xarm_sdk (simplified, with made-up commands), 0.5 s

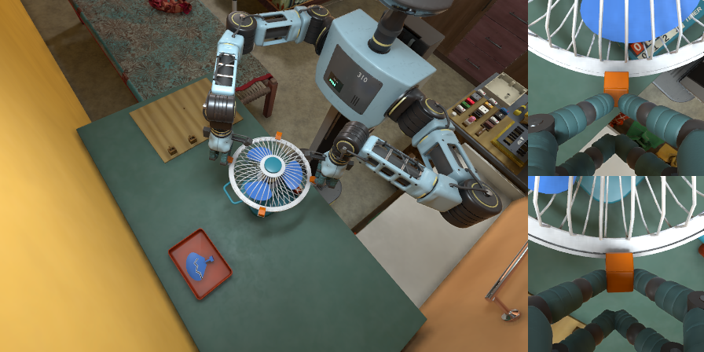R 565 -71 234, 5 2 -100, 76 65 5, 12, tips 19 -11 129, 19 17 130, -19 3 130, -19 -6 130. L 346 185 249, 1 2 -100, -75 -66 -2, 2, tips 18 9 129, 19 -9 130, -19 -5 130, -19 4 130. Base. Camera 776 299 971, -34 -28 -89, -79 60 11
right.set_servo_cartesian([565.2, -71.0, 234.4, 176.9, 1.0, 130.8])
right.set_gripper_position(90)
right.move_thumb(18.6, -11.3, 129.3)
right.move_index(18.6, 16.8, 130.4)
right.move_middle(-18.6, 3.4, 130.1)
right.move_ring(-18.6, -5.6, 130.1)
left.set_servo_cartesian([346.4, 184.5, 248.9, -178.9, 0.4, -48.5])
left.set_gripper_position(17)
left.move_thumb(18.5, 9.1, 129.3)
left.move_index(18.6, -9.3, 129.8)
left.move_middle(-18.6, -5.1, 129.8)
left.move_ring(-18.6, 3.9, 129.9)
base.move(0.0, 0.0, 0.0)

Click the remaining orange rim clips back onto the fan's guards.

right.set_servo_cartesian([564.7, -71.4, 230.1, 176.9, 1.0, 130.8])
right.set_gripper_position(0)
right.move_thumb(18.6, 15.9, 113.1)
right.move_index(18.6, -28.0, 94.6)
right.move_middle(-18.6, -36.4, 92.0)
right.move_ring(-18.6, 34.4, 94.1)
left.set_servo_cartesian([346.4, 184.1, 244.0, -178.9, 0.2, -48.5])
left.set_gripper_position(0)
left.move_thumb(18.5, -18.3, 110.9)
left.move_index(18.6, 30.8, 95.7)
left.move_middle(-18.6, 34.3, 94.3)
left.move_ring(-18.6, -35.6, 93.4)
base.move(-0.1, 0.2, 0.0)
